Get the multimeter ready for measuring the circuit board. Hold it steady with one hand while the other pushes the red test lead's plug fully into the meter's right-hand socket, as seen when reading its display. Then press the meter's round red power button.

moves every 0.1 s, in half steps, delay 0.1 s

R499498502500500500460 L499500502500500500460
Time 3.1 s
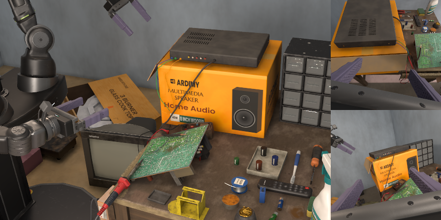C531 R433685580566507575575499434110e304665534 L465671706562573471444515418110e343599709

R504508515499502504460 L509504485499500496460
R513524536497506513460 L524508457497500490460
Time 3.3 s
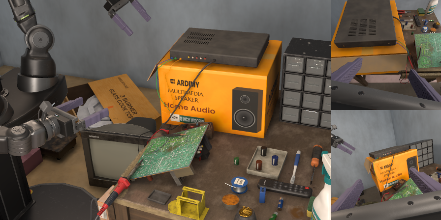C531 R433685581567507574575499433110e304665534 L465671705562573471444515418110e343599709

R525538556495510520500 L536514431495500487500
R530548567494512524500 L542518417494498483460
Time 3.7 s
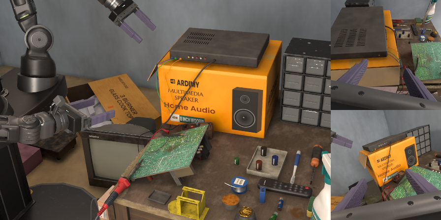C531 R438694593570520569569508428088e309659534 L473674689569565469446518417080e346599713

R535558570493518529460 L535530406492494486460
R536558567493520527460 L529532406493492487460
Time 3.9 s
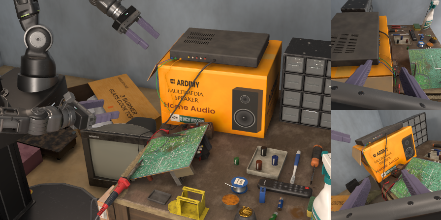C531 R442701601571529564563514424070e316654534 L478678678573560469449518416062e352598716

R538560565492522525460 L526540409494488491460
R539560562492524523500 L525546413493486496460
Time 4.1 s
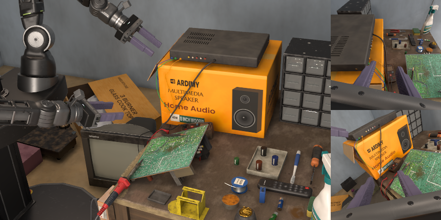C531 R447708609572538558556518419052e325650534 L481682668577557470453518414044e362599720

R540560558491526521500 L526554417492482500461
R542560559490526519500e618484540 L528564425491480504500
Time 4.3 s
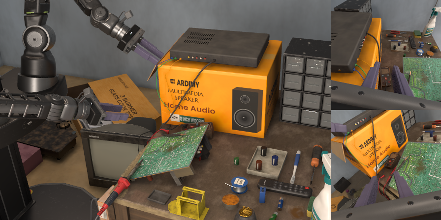C531 R452714615574546550546519414034e336648536 L484688659579555473458516411026e374599720

R544560559490528517500e622494549 L531574438490476511500
R544556557489528515500e617512554 L535580452492474517500
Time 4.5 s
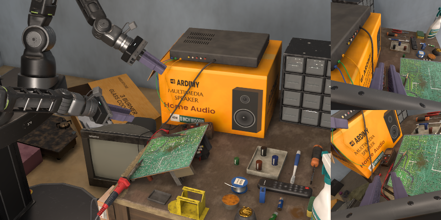C531 R457721622575552541536519409025e349647540 L488696651579557478466512407008e389602718

R541556555489530513500 L538586463493474520500
R541556555490532511500 L543586476493474522500
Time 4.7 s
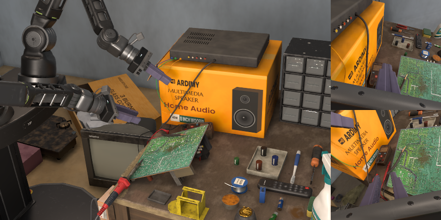C531 R462728628576558530525518405025e362648546 L492705646577562484475507403000e402607713

R544556557490532509500 L550586485493474522500
R544554559489530507500 L554584492494474524500
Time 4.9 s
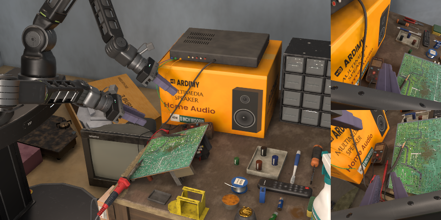C531 R467735634576562519512515402025e374653553 L497715643572569491485503401000e413613708

R542552559488530503500 L557582497494476524500
R542548559488532501500 L563580502494478524500
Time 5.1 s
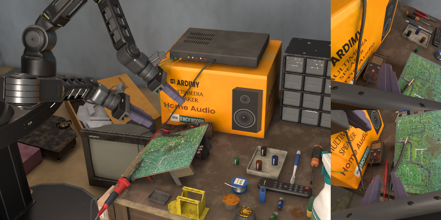C531 R472741640576564508501511401025e385658563 L504725642566575496495500400000e421620703

R537544556488530501500 L561572505493480522500
R532538552490524501500 L555564506495482520500
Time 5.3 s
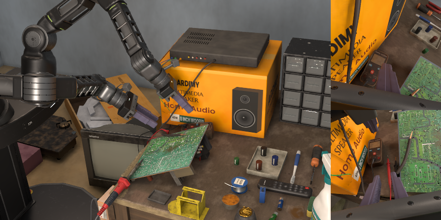C531 R477746647576565495489506401025e394664576 L511734643558581500503498400000e428629700

R526530543491520498500e528532598 L547552506496484516500
R519522534493516498500e516514587 L538538504495488514500
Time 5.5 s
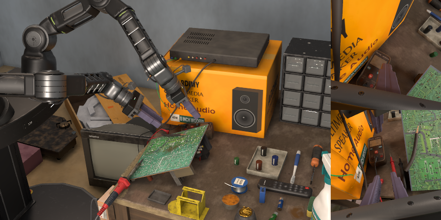C531 R480750652575564486480502402025e398669588 L517741643552586502510497401000e433637697

R512512522498510499500e509504560 L524522504498492507500
Re502500522 L509508502
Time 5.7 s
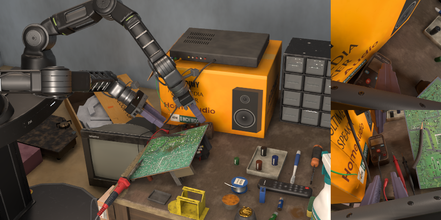C531 R482753656575563481475500403025e401671599 L521745644547588503515496401000e436643695

hold
hold
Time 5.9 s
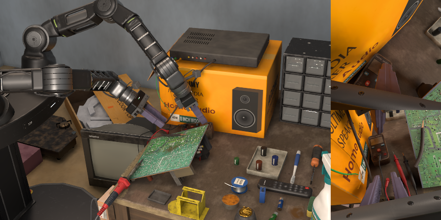C531 R482753656575563480474500403025e401671601 L522746644547588504516496401000e437646695

hold
hold
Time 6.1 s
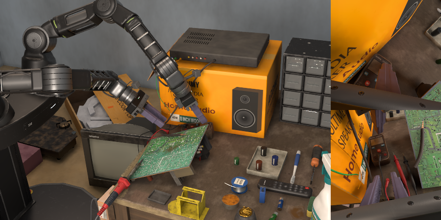C531 R482753656575563480474500403025e401670601 L522746644547588504516496401000e437646695

hold
L496498499
hold
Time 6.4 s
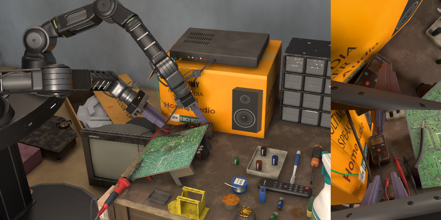C531 R482753656575563480474500403025e401670601 L522746644547588504516496401000e437646695

hold
R498500499499500498494 L498498501
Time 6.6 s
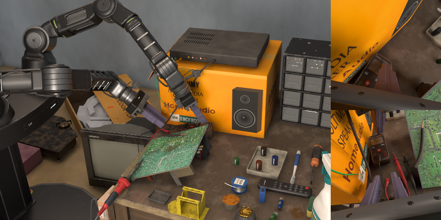C531 R482753656575564480474500403025e401670601 L521746644548588504516496401000e437646695

R503508497 L501506502
R509518496 L503516503
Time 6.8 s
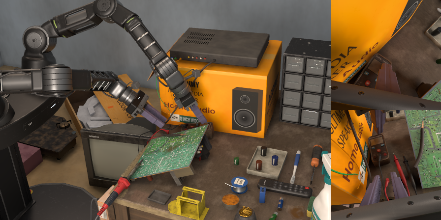C531 R483753656575563480474500403025e401671601 L521746644548588504516496401000e437646695

R513524495 L503522503499500502500
R514524496500500500500 L502522501
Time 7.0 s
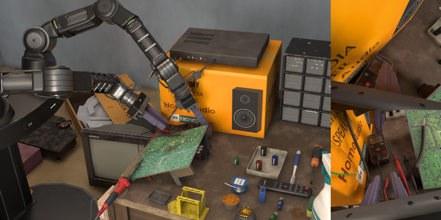C531 R484756655575563480474500403023e401672602 L522749645547588504516496401000e437647695

R510520497 L502518499
R505516497 L500514500
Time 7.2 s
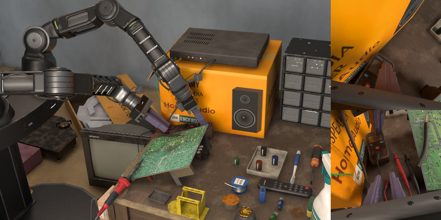C531 R486759655575563480474500403019e401674603 L523751645546589503516495401000e438649695

R501510498 L500512500
R498504499 L498510501
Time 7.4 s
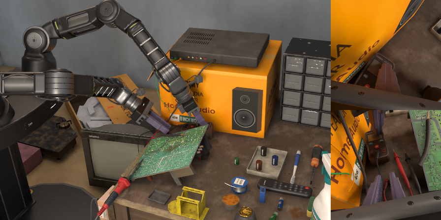C531 R486761655575563480474500403019e401676603 L523753645547588503516495401000e438650694

L498510501
hold
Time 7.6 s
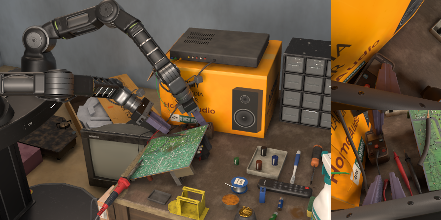C531 R486761655575563480474500403019e401676604 L523753645547588503516495401000e438651694

R498502499500500500481
hold
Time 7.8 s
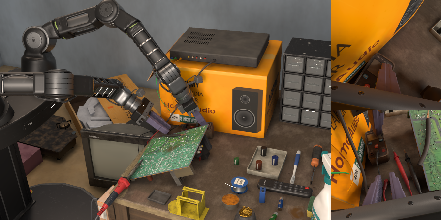C531 R486761655575563480474500403019e401676604 L523753645547588503516495401000e438651694

hold
hold
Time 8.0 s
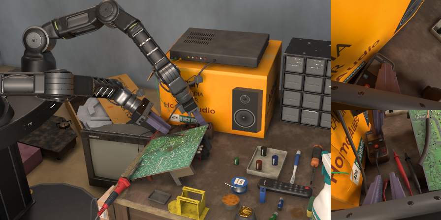C531 R486761655575562480474500403017e401676604 L523753645547588503516495401000e438651694

hold
hold
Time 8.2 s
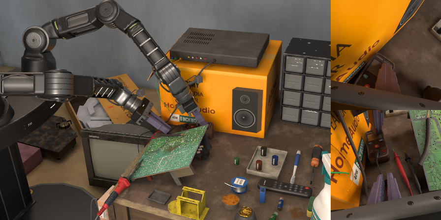C531 R487761655575562480474500403009e401676604 L523753645547588503516495401000e438651694

R498498499501498502500
R498490499498490501500
